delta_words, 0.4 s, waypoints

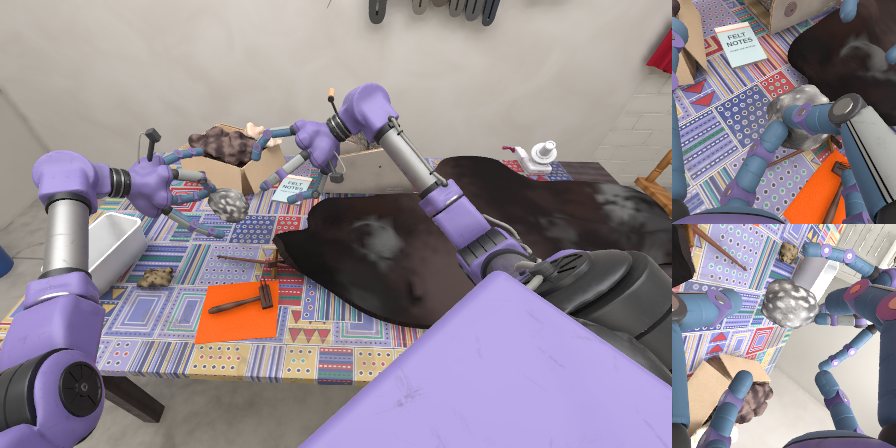R -146 456 619, -79 61 -11, -60 -71 37, 109, tips 0 -65 179, 64 0 179, 0 64 179, -64 0 179. L -320 493 610, 61 56 56, 72 -68 -9, 1, tips 0 13 175, 116 0 177, 0 -8 173, -116 0 177. Camera 1532, 0 71 71, 100 0 0

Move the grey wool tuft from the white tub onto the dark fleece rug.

R left 31 up 3 away 4 tipnear 2 cw 1 tipleft 2 open 1t500500500i500500500m500500500r500500500 L right 24 up 9 near 2 tipaway 2 cw 4 tipright 4 close 1t500494496i500500500m500509494r500500500
